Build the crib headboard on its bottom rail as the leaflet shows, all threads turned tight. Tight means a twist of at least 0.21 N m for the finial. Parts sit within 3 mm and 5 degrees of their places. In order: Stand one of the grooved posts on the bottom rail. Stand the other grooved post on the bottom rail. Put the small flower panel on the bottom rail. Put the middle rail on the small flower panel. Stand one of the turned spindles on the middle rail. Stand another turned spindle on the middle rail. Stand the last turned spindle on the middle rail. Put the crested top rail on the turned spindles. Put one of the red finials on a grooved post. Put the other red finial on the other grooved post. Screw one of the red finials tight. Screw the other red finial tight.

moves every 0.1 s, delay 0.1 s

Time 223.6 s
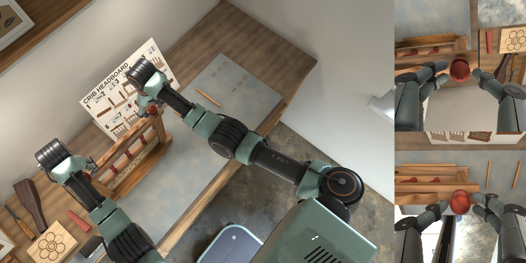C568 R465755373500600499543501590037t500472645i512527646m488527646e530712328 L410755312499600500440499420038t500528646i512473647m488473647e465711253

R503498496500439500500 L503499496501440500500
R503499497500439500500 L503499496500439500500
R503499497500440501500 L503499497500440500500
R503499497500440501500 L503499497500440500500
R503499497500439500500 L503500497501439500500
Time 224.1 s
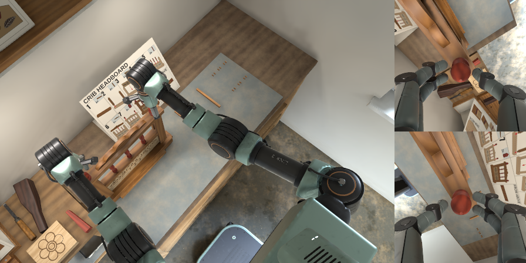C568 R465755373500600499440500580038t500472645i512527646m488527646e530712327 L411755312500600499542499409038t500528646i512473647m488473647e465711253

R502499497501439500500 L502499496501439500500
R502499497500439500500 L502500496500439500500
R502499497500440500500 L502499496500440500500
R502499497500440500500 L502499497500440500500
R503499497500439500500 L502500497500439500500
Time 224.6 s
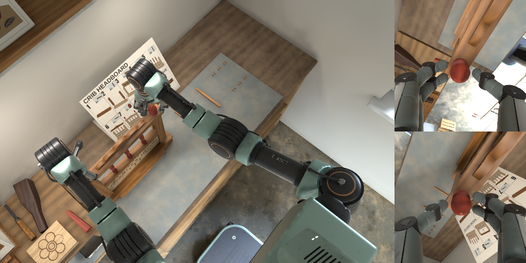C568 R465755374500600500401500486038t500472645i512527646m488527646e530712327 L411755312500600499600499494038t500528646i512473647m488473647e465710253

R503499497500438500500 L502499497500439501500
R502498497500440500500 L502499496500440501500
R502499497500439500500 L502499496501439500500
R501499497500439501500 L501499496501439500500
R501499497500439501500 L501500496500439500500
